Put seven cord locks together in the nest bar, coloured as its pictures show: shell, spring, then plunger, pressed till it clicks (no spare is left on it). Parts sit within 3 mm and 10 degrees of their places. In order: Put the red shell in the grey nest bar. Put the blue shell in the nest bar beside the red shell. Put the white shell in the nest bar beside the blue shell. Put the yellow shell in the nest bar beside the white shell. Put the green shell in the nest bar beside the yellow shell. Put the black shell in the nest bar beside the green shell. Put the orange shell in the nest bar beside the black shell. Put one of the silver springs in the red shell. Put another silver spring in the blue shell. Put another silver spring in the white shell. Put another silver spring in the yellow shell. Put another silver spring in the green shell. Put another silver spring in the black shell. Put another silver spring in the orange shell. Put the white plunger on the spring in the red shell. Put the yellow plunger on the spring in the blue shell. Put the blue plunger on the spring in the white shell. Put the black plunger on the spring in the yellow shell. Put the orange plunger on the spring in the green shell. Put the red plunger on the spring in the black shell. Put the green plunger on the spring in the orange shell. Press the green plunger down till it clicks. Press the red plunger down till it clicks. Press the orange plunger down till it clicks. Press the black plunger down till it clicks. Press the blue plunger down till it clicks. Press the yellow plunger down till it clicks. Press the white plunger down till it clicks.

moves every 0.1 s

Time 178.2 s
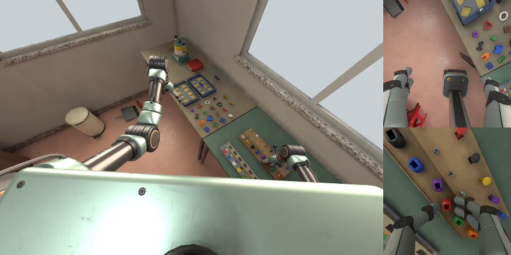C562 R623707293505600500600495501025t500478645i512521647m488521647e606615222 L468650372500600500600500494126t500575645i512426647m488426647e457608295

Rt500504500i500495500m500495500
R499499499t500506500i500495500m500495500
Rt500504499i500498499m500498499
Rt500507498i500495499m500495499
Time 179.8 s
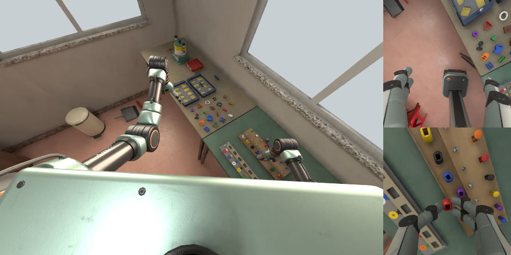C562 R609699300505600501599495515012t500485645i512514646m488514646e599620223 L468650372500600500600500494126t500575645i512426647m488426647e457608295

R450499523500484500500
R451499522500484500500
R451499523500484500500
R451499523500485500500
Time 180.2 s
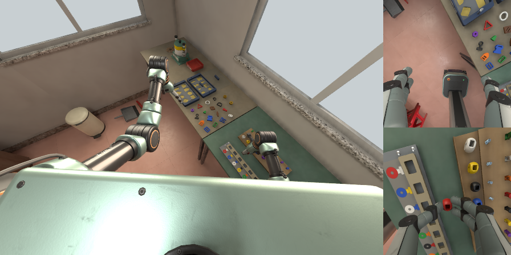C562 R591699309505600502594494535012t500485645i512514646m488514646e580628230 L468650372500600500600500494126t500575645i512426647m488426647e458608295

R454499521500487500500
R460499518500490500500
R468500515501493500500
R477501510
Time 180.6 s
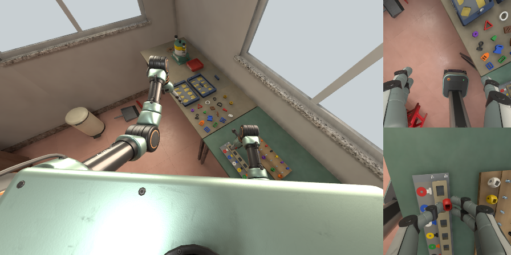C562 R574699318505600503586495550012t500485645i512514646m488514646e564630237 L468650372500600500600500494126t500575645i512426647m488426647e458608295

R486501505
R493500503
R497501501
hold
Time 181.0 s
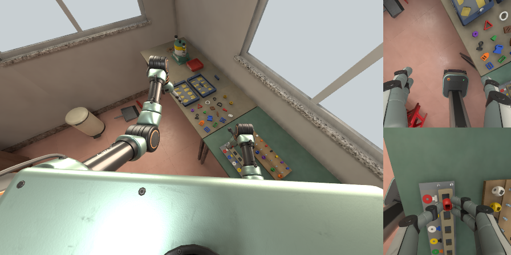C562 R568700320505600503585494552012t500485645i512514646m488514646e560630240 L468650372500600500600500494126t500575645i512426647m488426647e458608295

hold
R500499499500499500500
hold
hold
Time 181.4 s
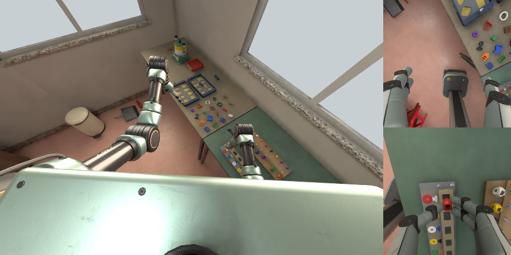C562 R568700320505600503585494552012t500485645i512514646m488514646e560630240 L468650372500600500600500494126t500575645i512426647m488426647e458608295

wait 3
R499503499500501500500
R499507498
R499510498500501500500
R500511499500501500500
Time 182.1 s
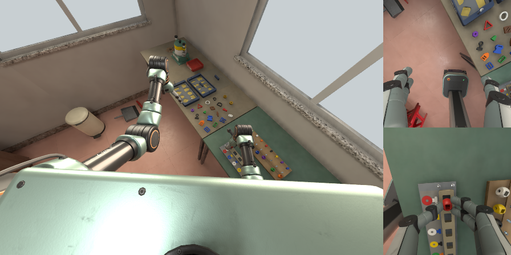C562 R568703320505600503586494551012t500485645i512514646m488514646e560630240 L468650372500600500600500494126t500575645i512426647m488426647e458608295

R500508500
R500504499
hold
hold
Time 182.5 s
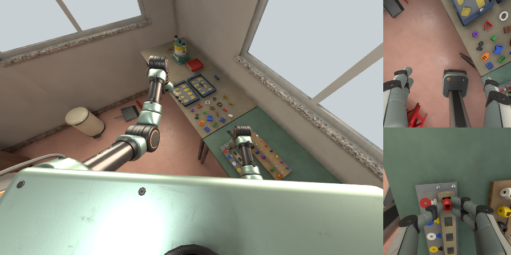C562 R568706320505600503586494551012t500485645i512514646m488514646e560630240 L468650372500600500600500494126t500575645i512426647m488426647e458608295

hold
Rt500502499i500498499m500498499
Rt500500499i500499500m500499500
Rt500498500i500502500m500502500
Rt500497500i500503500m500503500
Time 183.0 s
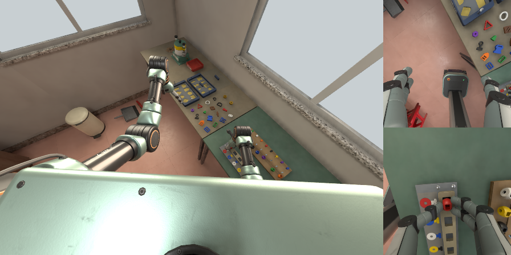C562 R568706320505600503586494551013t500484645i512515647m488515646e560630240 L468650372500600500600500494126t500575645i512426647m488426647e458608295

Rt500496500i500504500m500504500
Rt500495500i500505500m500505500
hold
Rt500497500i500503500m500503500
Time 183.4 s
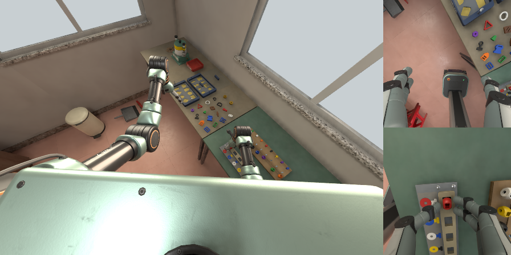C562 R568706320505600503586494551023t500479645i512520647m488520646e560630240 L468650372500600500600500494126t500575645i512426647m488426647e458608295

Rm500502500
hold
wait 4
R500496499
R500490499
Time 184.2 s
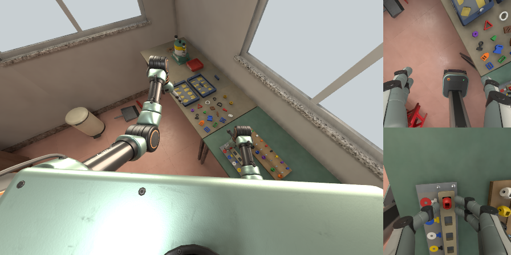C562 R568705320505600503586494551026t500478645i512521647m488521647e560630240 L468650372500600500600500494126t500575645i512426647m488426647e458608295

R503486499
R510485497
R521489495500498500500
R535494492500496500500
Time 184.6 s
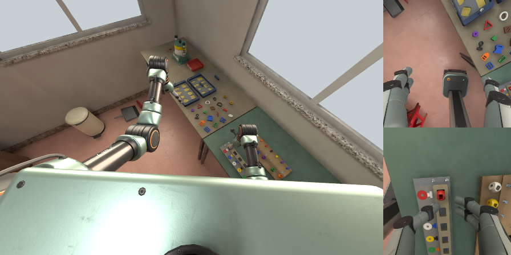C562 R574700319505600503585494553026t500478645i512521647m488521647e564630239 L468650372500600500600500494126t500575645i512426647m488426647e458608295

R545498490500495500500
R549499489500495500500
R551499489500495500500
R549499489500495500500
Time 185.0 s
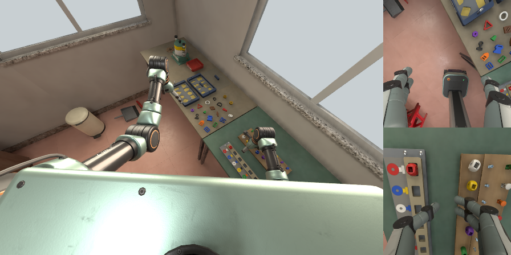C562 R594700315504600503581495558026t500478645i512521647m488521647e581628235 L468650372500600500600500494126t500575645i512426647m488426647e457608295

R545499490500495500500
R538500491500496500500
R528501493
R520501495500499500500
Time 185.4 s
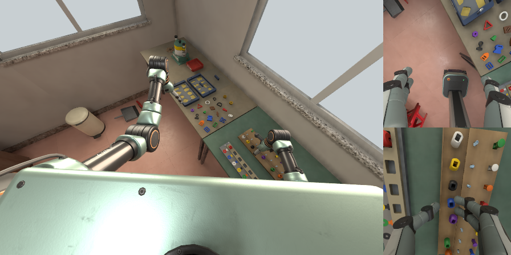C562 R608700312504600503578495562026t500478645i512521647m488521647e594623233 L468650372500600500600500494126t500575645i512426647m488426647e457608295

R512501497
R506501498
hold
R500500499
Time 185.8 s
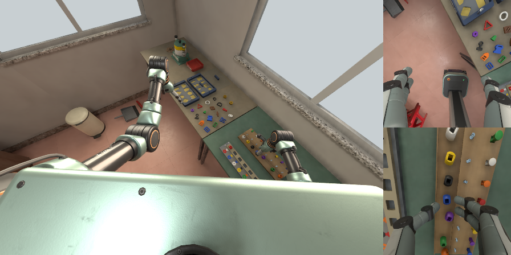C562 R611701311504600503578495562026t500478645i512521647m488521647e597622233 L468650372500600500600500494126t500575645i512426647m488426647e458608295

hold
hold
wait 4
R499503499
R499508500
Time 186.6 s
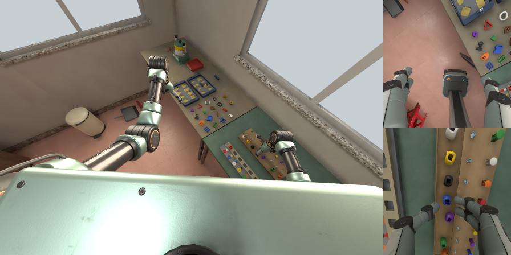C562 R611703311504600503578495562026t500478645i512521647m488521647e597622233 L468650372500600500600500494126t500575645i512426647m488426647e458608295

R499511500
R499511500
R500508499
R500504499
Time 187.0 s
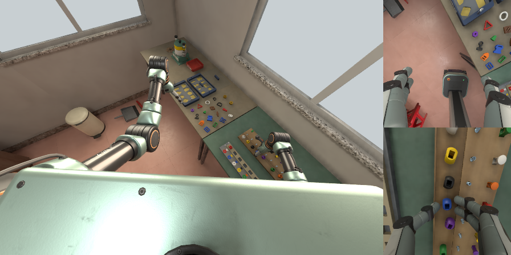C562 R611707311504600503578495562026t500478645i512521647m488521647e595623235 L468650372500600500600500494126t500575645i512426647m488426647e458608295

R499501499
hold
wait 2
Rt500504500i500495500m500495500
hold
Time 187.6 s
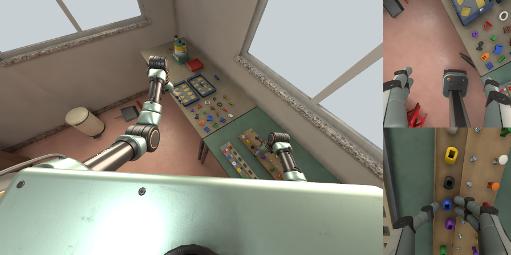C562 R611707311504600503578495562025t500478645i512521647m488521647e594623235 L468650372500600500600500494126t500575645i512426647m488426647e458608295

Ri500495500m500495500
Rt500504501i500495500m500495500
Rt500504501i500496500m500496500
Rt500504500
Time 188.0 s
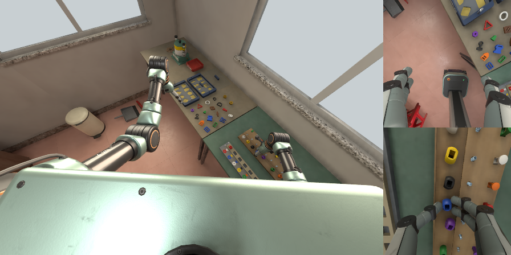C562 R611707311504600503578495562016t500482645i512515647m488515647e594623235 L468650372500600500600500494126t500575645i512426647m488426647e458608295

Rt500502499i500498499m500498499
Rt500505497i500495498m500496498
R500495499m500495498
R500489499t500506498
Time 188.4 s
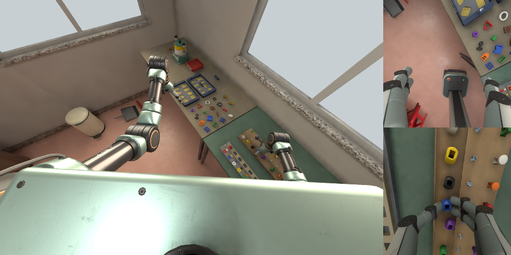C562 R611707311504600503578495562012t500484645i512514646m488514646e594623235 L468650372500600500600500494126t500575645i512426647m488426647e458608295

R495483499500501500500
R486480499500502500500t500505499
R473483499500503500500i500495499
R459490497500504500500
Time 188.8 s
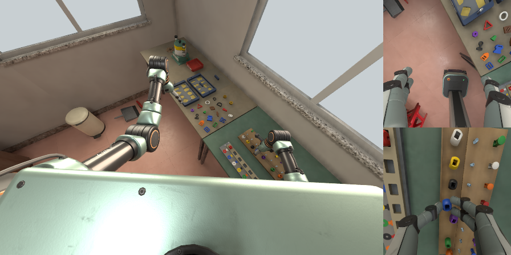C562 R608701311504600503579495561012t500485645i512513646m488514646e594623232 L468650372500600500600500494126t500575645i512426647m488426647e457608295

R450496497500505500500
R446498497500506500500
R449499498500505500500
R457500498500504500500
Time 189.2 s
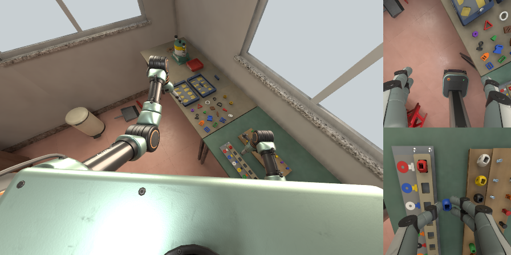C562 R588699310504600503583495555012t500484645i512513647m488514646e578629230 L468650372500600500600500494126t500575645i512426647m488426647e458608295

R467500498500503500500
R477501498
R485501499
R492501499
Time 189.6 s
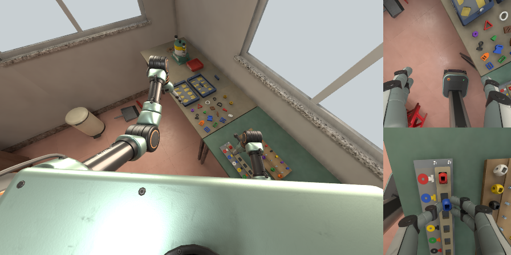C562 R576700310505600503585495552012t500484645i512513647m488514646e567630230 L468650372500600500600500494126t500575645i512426647m488426647e458608295

R496501499
hold
hold
hold
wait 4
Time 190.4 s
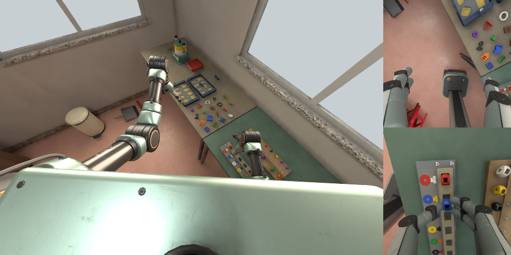C562 R574700310504600503585495552012t500484645i512513647m488514646e566630230 L468650372500600500600500494126t500575645i512426647m488426647e458608295

R500503499
R500508499501501500500
R500511499
R500511499
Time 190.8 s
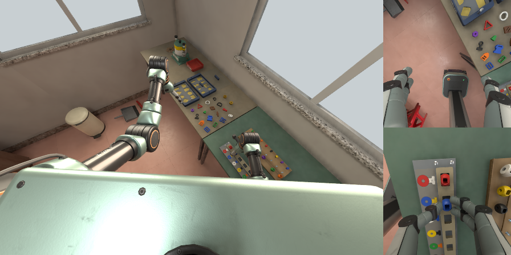C562 R574704310504600504586494551012t500484645i512513647m488514646e566630230 L468650372500600500600500494126t500575645i512426647m488426647e458608295

R500507500
R499503500
R499501499
hold
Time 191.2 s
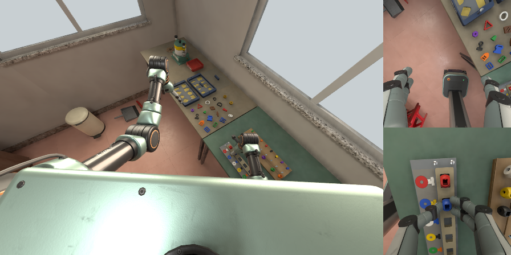C562 R574706310504600504586494551012t500484645i512513647m488514646e566630230 L468650372500600500600500494126t500575645i512426647m488426647e458608295

hold
R500499499
hold
hold
Rt500503499i500497499m500498500
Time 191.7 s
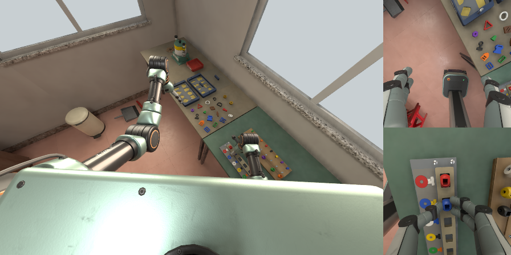C562 R574706310504600504586494551012t500484645i512513647m488514646e566630230 L468650372500600500600500494126t500575645i512426647m488426647e458608295

Rt500499500i500499500m500499500
Rt500498500i500502500m500501500
Rt500497500i500503500m500503500
Rt500497500i500504500m500504500
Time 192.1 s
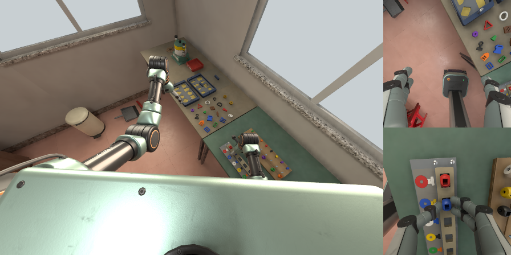C562 R574706310504600504586494551014t500483646i512514647m488514646e566630230 L468650372500600500600500494126t500575645i512426647m488426647e458608295

Rt500495500i500507500m500506500
hold
hold
Rm500502500
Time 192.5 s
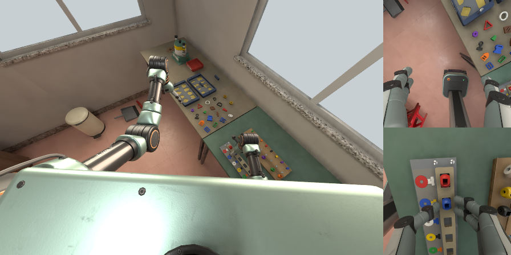C562 R574706310504600504586494551026t500477646i512521647m488520647e566630230 L468650372500600500600500494126t500575645i512426647m488426647e458608295

hold
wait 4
R500495499
R500489499
R502486503500502500500
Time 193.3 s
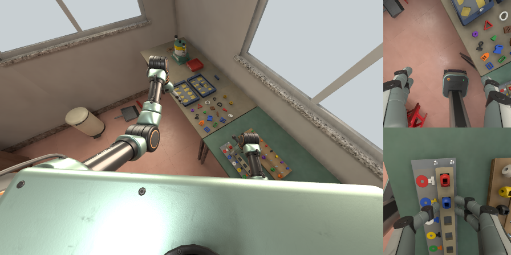C562 R574705310504600504586494551027t500477646i512521647m488521647e566630230 L468650372500600500600500494126t500575645i512426647m488426647e458608295

R506485509500504500500
R513489520500508500500
R520494530500513500500
R525498537500517500500
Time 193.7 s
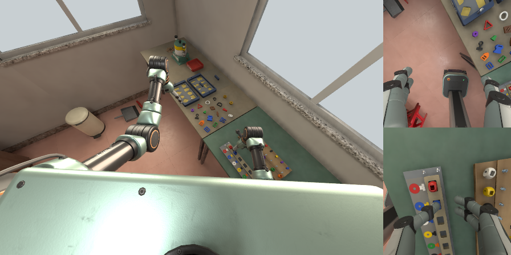C562 R579700318505600503591495541027t500477646i512521647m488521647e571630238 L468650372500600500600500494126t500575645i512426647m488426647e458608295

R526499539500518500500
R525499537500518500500
R522499533500516500500
R517499526500511500500
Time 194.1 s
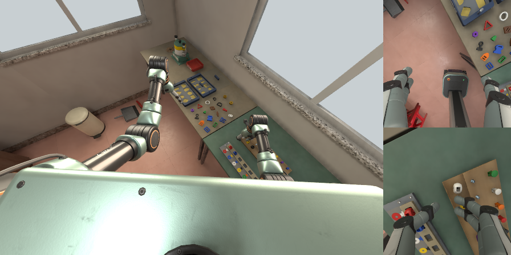C562 R590700333505600501598495517027t500477646i512521647m488521647e576626255 L468650372500600500600500494126t500575645i512426647m488426647e458608294

R511500518500506500500
R507501510
R504501505
R502501502
